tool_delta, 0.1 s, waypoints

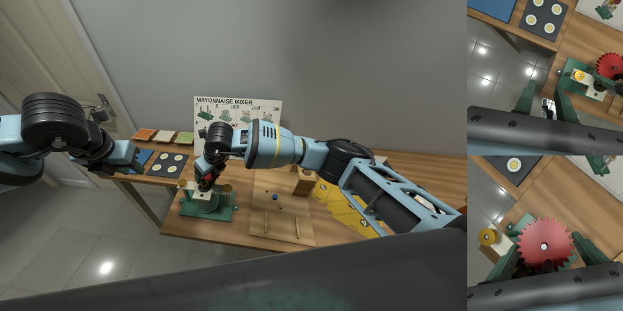R -92 445 370, -27 93 25, 69 0 72, 89. L -282 331 284, -1 94 34, 100 0 2, 32. Base. Head -8 44. Camera 583, 0 69 72, 100 0 0

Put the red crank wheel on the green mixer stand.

R499500502500500500519 L501500500499500501500 B500500500 E504495
